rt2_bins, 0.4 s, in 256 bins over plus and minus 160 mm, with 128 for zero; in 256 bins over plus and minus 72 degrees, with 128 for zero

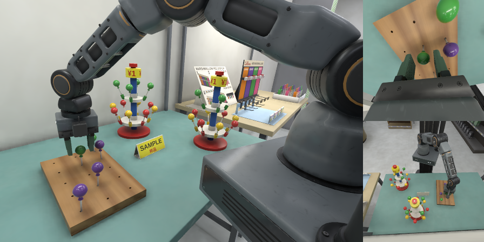R 489 398 90, 7 1 -100, 9 -100 0, 44. Base. Camera -72 400 365, 81 -49 -34, -49 -87 7

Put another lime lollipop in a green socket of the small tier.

0 129 128 119 128 127 128 136 128 128 128
